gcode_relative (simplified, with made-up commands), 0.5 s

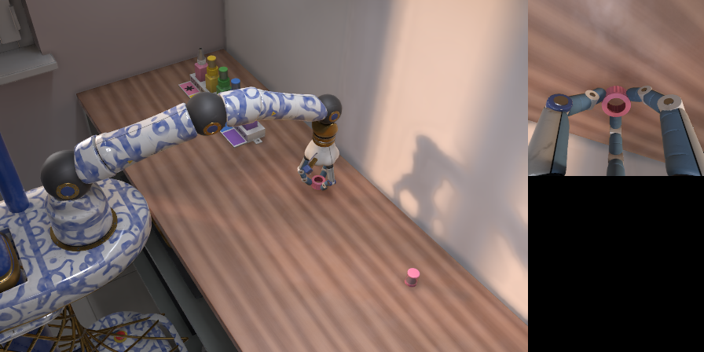R 684 -118 48, 0 1 -100, 1 100 1, 32, tips 0 -24 146, 21 12 146, -21 12 146. Base. Camera -33 -981 1110, 38 62 -69, 85 -52 1

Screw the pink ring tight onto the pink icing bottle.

G91 G1 X-7.0 Y62.1 Z40.4 A0.0 B-0.1 C20.5 S17.1
